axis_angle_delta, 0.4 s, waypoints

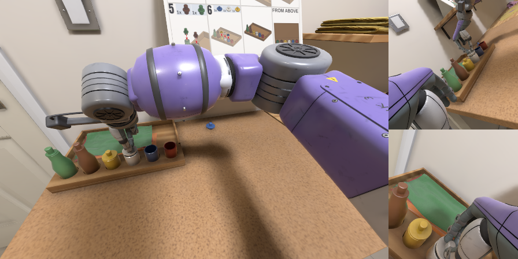R 557 73 96, 1 3 -100, 99 10 1, 6, tips 14 34 124, 24 55 125, 6 56 126, -11 43 56. L 414 389 98, 24 -24 -94, -66 67 -34, 51, tips 15 -14 124, 21 -80 125, 4 -80 125, -13 -81 122. Base. Head -17 36. Camera 214 -26 370, 77 -24 -59, -29 -96 0

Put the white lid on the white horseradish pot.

right position: -0.1 0.0 -0.2; rotation: -0.30 -0.95 0.06 0.7; gripper: 0.0; thumb: 0.1 0.9 -0.2; index: -0.1 -0.2 -0.1; middle: 0.0 -0.5 -0.2; ring: 0.0 0.0 0.0
left position: 0.0 -0.1 0.0; gripper: 5.1; thumb: 0.0 0.0 0.0; index: 0.0 0.1 0.0; middle: 0.0 0.1 0.0; ring: 0.0 0.1 0.0
base: 0.0 0.0 0.0
